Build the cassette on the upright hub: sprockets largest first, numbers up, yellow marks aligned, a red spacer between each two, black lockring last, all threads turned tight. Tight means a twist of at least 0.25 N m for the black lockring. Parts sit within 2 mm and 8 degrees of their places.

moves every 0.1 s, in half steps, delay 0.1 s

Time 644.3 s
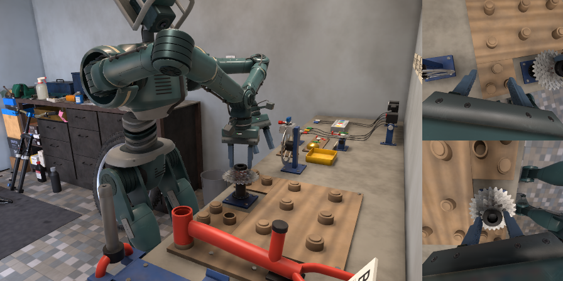C517 R520592473500600500402500520047e478502422 L544591510527588462419500442069e552519599

R502500499502398499500e499508496
R500500500500398500500
R500500500500396500500
R500502500502398499500
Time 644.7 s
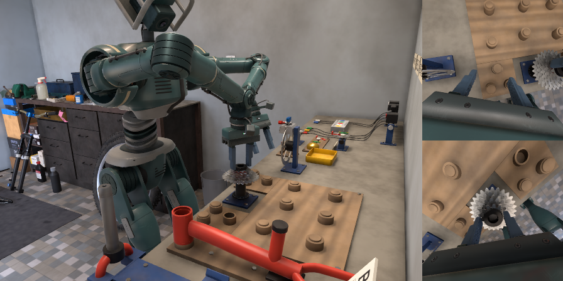C517 R520592473500600500414500448047e478504421 L544591510527588462419500442069e552519598

R502500499502398499500e499502498
R500500500502398499500
R500498500500398497500
R500500500499398498500
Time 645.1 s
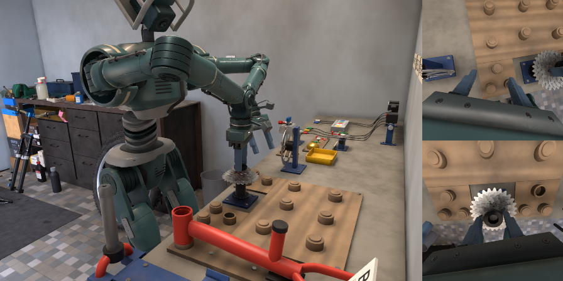C517 R520592473500600501472501404047e477505420 L544591510527588462419500442069e552519598

R500500500500398500500
R501500502500396500500
R500500500502404499500e499502498
R500500500502440499500
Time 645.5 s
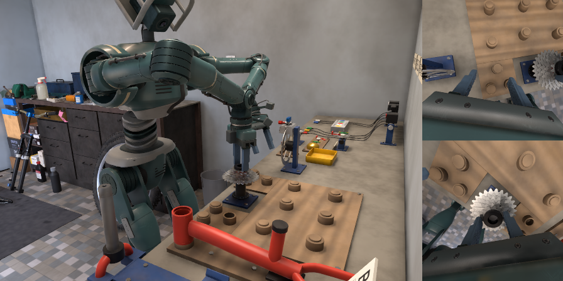C517 R521592473500600500545500410047e477507420 L544591510527588462419500442069e552519598

hold
R500500500500496500500
R500500500500500500478
hold
